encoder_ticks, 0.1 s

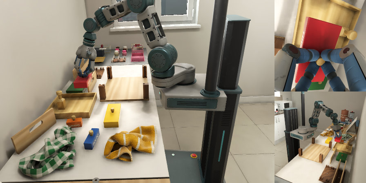R joints -52 72 16 104 -18 45 16, 596 59 190, 30 13 -95, 90 -38 23, 12, tips 0 -15 155, 15 0 156, 0 15 155, -15 0 156. Torso joints 589. Base. Camera 154 1075 575, 13 -89 -43, -99 -12 -4
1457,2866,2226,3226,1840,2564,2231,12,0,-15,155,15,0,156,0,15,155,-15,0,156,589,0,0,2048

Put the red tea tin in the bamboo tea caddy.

1451,2869,2233,3239,1850,2539,2226,0,0,3,143,-16,-4,135,-1,-12,137,19,-3,129,589,0,0,2048
